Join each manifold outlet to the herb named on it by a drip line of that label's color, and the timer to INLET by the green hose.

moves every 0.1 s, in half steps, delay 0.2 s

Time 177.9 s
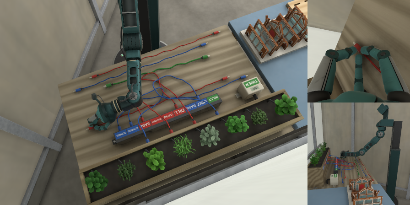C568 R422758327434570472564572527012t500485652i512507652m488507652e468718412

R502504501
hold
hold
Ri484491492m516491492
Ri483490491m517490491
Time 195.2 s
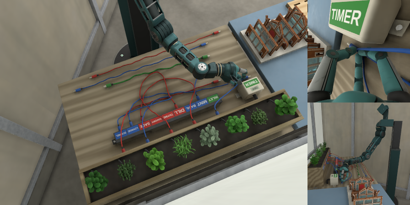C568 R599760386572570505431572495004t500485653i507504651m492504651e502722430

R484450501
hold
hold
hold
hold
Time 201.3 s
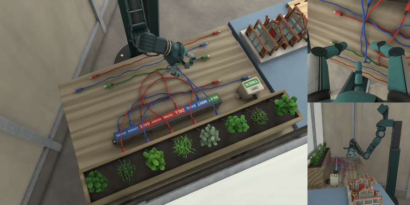C568 R525727387534594503406534493062t500461653i534520653m466519652e477729428

hold
hold
hold
hold
hold
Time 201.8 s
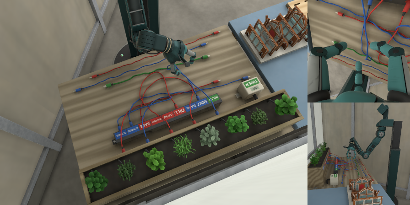C568 R525725387534594503406534493062t500461653i534520653m466519652e477727425

hold
hold
hold
hold
hold
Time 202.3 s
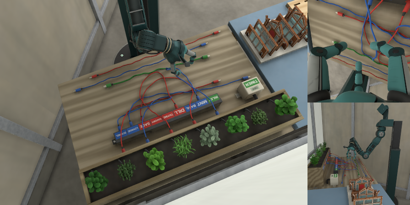C568 R525725387534594503406534493062t500461653i534520653m466519652e477727425

hold
hold
hold
R531500506500500497500t500503500i497498500m502499500
R563500513499502492500t500509500i492495500m507496500
R594502519498504486500t500513500i489494500m510494500
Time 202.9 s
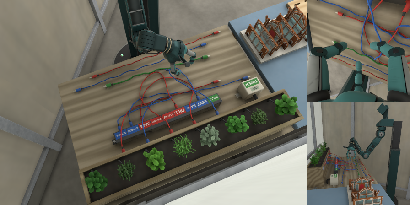C568 R525725387534594503406534493062t500461653i534520653m466519652e477727425

R608506520499506482500t500513500i489493500m510494500
R617518514501508476500t500513500i489493500m510494500
R619530505499510472500t500506500i494497500m510494500
R618544497499510469500t500506500i494497500m505497500
R616556490499510469500m505497500
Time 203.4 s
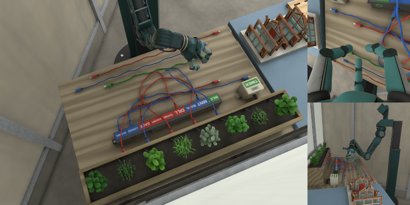C568 R548726391546589501411546497033t500476653i521512653m477513653e485729432

R605564487499510472500t500508497i490494495m508495496
R594566486499508474500t500501500i498499500m502499500
R579564485499506479500
R565558487499506484500i503502502
R551548489498504489500t500499500
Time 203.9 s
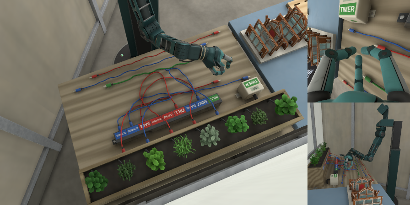C568 R577740389566575497425566503012t500485651i512507651m488507651e488732440

R539538492
R521522496500502497500
R507508498
hold
hold
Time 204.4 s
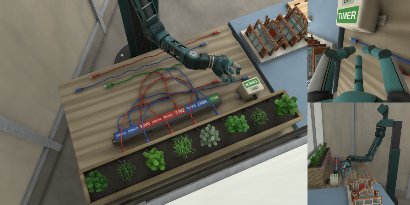C568 R589751387571570495430571504018t500483652i515509653m485508653e492731439

hold
hold
hold
R499498502
hold
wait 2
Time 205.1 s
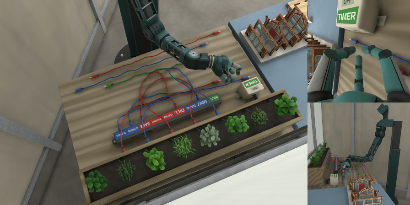C568 R589750386571570495430572505018t500483652i515509653m485508653e492731440

R523510500500498500500t500501500i498499499m501499499
R543520500500496500500t500507497i490494495m510494495
R556526500500494500500t500502500i498499500m502499500
R551526499t500505498i493496497m507496497
R533516500500498500500t500513494i485491490m515491491
Rt500499501i503502501m497502501
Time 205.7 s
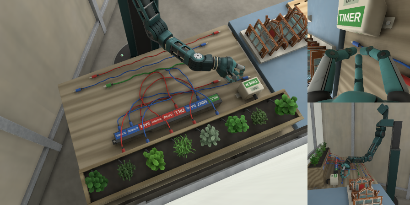C568 R594753387571570496430572503008t500486651i510506651m490506650e497728437

R500498500m494504504
hold
R502502501i503502502m497502502
R508514499
R514526498
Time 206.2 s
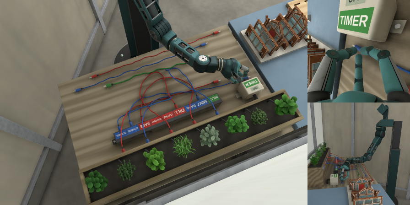C568 R600756387572570497430572502010t500486652i512507651m488507652e500725435

R511526498
R506518499
hold
hold
hold
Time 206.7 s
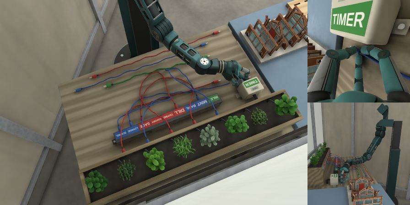C568 R602760386572570497430572502012t500485652i513507652m488507652e502724434

Ri492495497m510494496
Ri483490491m517490491
hold
Ri486493492
Ri487493493m513493493
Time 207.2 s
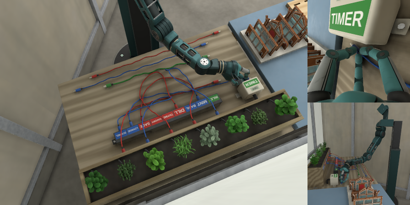C568 R602761386572570497430572502007t500485652i509505651m491505651e502724434

Ri487493493
Ri487493493
hold
hold
R499486502
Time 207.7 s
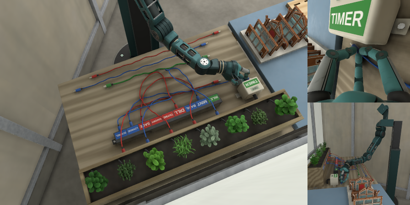C568 R602761386572570497430572502006t500486652i509505652m492505652e502724434

R494468501
R489446502
R483438502
R488456503
hold
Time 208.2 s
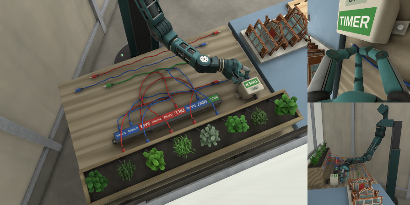C568 R601755387572570497430572502006t500486652i509505652m492505652e501725435

R500498500
hold
R498498503
R482490527
R464482558
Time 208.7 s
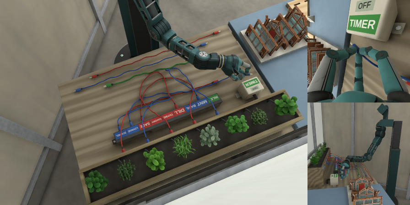C568 R600750387571570497430572502006t500486652i509505652m492505652e499726436

R447476583
R437474593
R426476594
R418480591
R410486582
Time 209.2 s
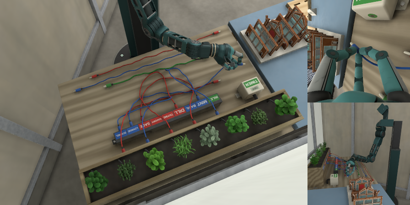C568 R590745401572570497430572502006t500486652i509505652m492505652e489734447

R402492576
R395494571
R393494567
R390496552
R386498534
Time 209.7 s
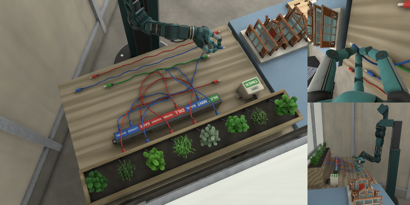C568 R566742422572570497430572502006t500486652i509505652m492505652e469740467

R382500503500502500500
R383502476499506502500
R383504459498510503500
R385504453498512503500
R385504450496514502500
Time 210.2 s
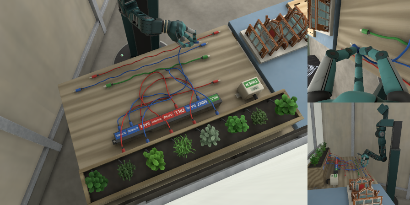C568 R537741428572570495431572504006t500486652i509505652m492505652e458738487

R384504451495518504500
R384502451496520505500
R384502451496520505500
R382504450496520505500
R382504450494522505500
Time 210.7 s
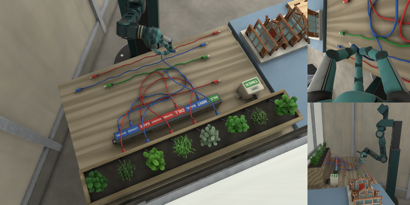C568 R510741417569570485430571510006t500486652i509505652m492505652e470739487

R382502450494524505500
R383500449494526505500
R386498441495526506500
R392494430495526506500
R403488419494526505500
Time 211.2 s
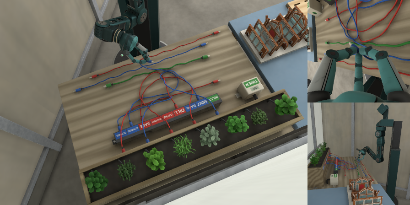C568 R478742403562572467431569522006t500486652i509505652m492505652e468740473

R414484412494528505500
R420482407494528505500
R424480405494528505500
R426478403494528505500
R426480403494526505500
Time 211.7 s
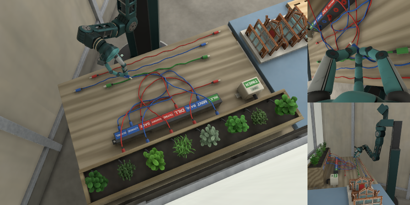C568 R454739383549572451435568535006t500486652i509505652m492505652e455739459

R424480405492526507500
R426480403494526505500
R436482403494526505500
R450484404494524505500
R468488413495520504500
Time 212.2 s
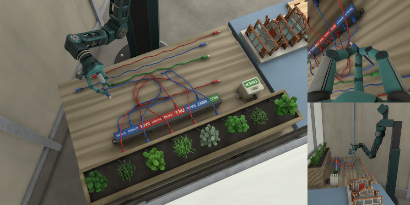C568 R435734357534571438442567545006t500486652i509505652m492505652e444734445

R484490425495514504500
R495496454498508503500
R501498483499504502500
hold
hold
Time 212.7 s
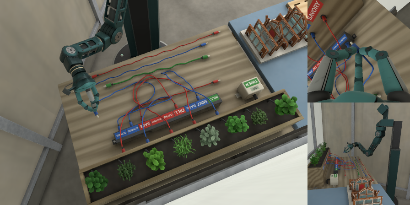C568 R427731337523570432447567551006t500486652i509505652m492505652e440729435

R501500496
R503498467499506502500
R505494434498512503500
R510492404496516502500
R512494388495518504500
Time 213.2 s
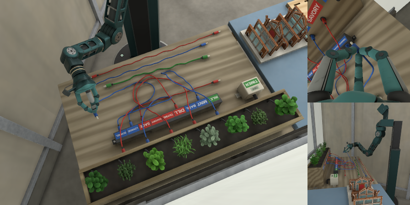C568 R427731336522569431447568552006t500486652i509505652m492505652e440728434

R514496383495518504500
R516496387496516502500
R518502401496512502500
R519508416498510503500
R520514435
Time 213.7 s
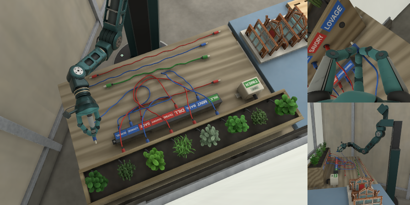C568 R430730308510568427454568557006t500486652i509505652m492505652e442719418

R516512452499504502500
R509508474
R504502491
R500500500
hold
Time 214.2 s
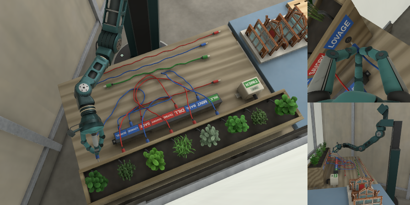C568 R434732293505567426456568559006t500486652i509505652m492505652e445710408

hold
R502500494496498499500
R503500487492494497500
R502500484492496497500
R504500485497498498500
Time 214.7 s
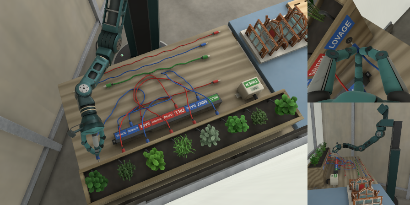C568 R434732292505566425456569558006t500486652i509505652m492505652e445710408

R507500485
R507498485
R506500489
hold
R508498493
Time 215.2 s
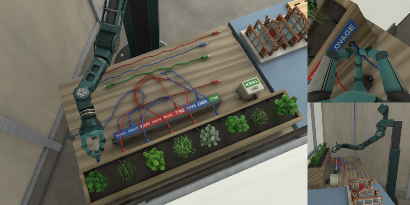C568 R435732288508564423456571555006t500486652i509505652m492505652e444706404

hold
hold
hold
R507500490
R511500483
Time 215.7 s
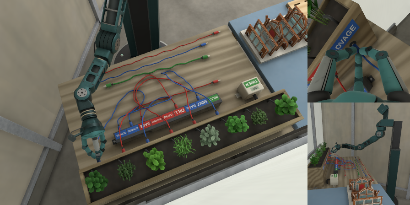C568 R436732288508564423456571555006t500486652i509505652m492505652e444705404

R513498480
R517498478
R521498476
R524498475
R519498482
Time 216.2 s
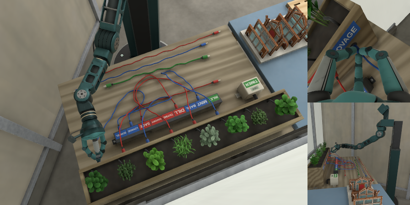C568 R436732286508564424456571555006t500486652i509505652m491505652e444703402

hold
R510498493
R503498502
R499498504
R500498507
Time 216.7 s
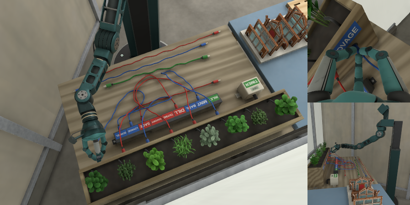C568 R437732286507564424456571555006t500486652i509505652m491505652e444702401

R498498506
hold
hold
R501500496t500497500i507504500m492505500
R503498492i508505500m491505500
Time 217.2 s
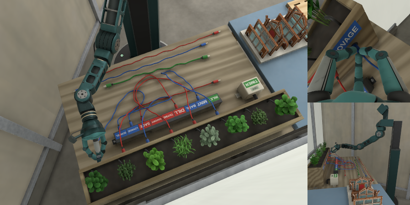C568 R437732286508564423456571554006t500486652i509505652m492505652e444704403

R501494496i509505500m490506500
R498488506i505503501m494503501
R493474522500498500500i501500501m500500501
R494462541500496500500i499499500
R513456563503490500500i498499500
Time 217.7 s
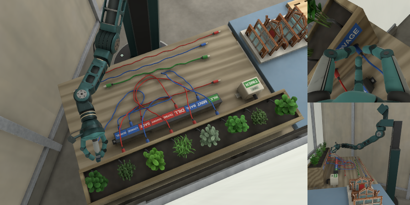C568 R436730286508564423456571555021t500483652i517510652m482510652e444703402

R539462578504484498500
R572480580506476499500
R599496578507470498500
R611504575507466498500
R613504573508464496500
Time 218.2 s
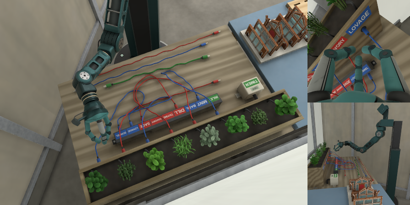C568 R443722301516565426451570551019t500483652i515509652m484509653e446716413

R613504573508460496500
R613504573510456497500
R613506573510454497500
R612504571510454497500
R612504571509454494500
